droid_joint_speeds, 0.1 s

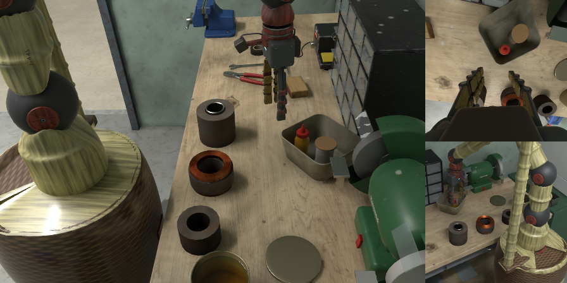R joints -23 2 30 102 -1 45 12, 491 196 159, 2 0 -100, 21 -98 1, 64. Torso joints 254. Camera 446 -580 693, -12 76 -64, 99 9 -8

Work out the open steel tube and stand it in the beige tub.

[-0.40, -0.34, 0.09, 0.39, 0.01, -0.15, 0.06, 0.52, 0.000]
